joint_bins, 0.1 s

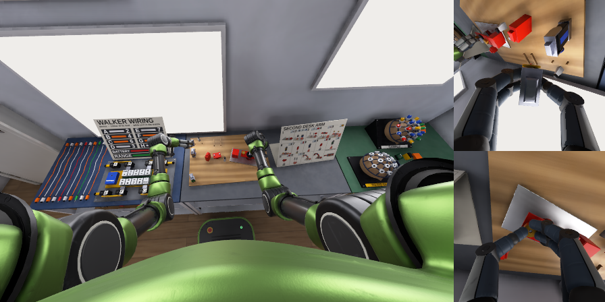R joints -5 12 74 -39 -80 -96, 552 -248 812, 0 1 -100, -27 96 1, 5, tips 0 -11 142, 12 8 145, -12 15 145. L joints 11 14 75 15 -60 -118, 632 192 879, 25 -73 -64, 51 66 -55, 13, tips 0 15 145, 12 -14 146, -12 -15 146. Torso joints 715. Base. Camera 96 -6 1703, 49 -4 -87, -8 -100 0

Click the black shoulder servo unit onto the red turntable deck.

129 132 122 131 119 143 0 128 128 128 128 128 128 128 128 128 128 128 128 128 128 128 1 128 128 128 128 128 128 128 128 128 128 128 128 128
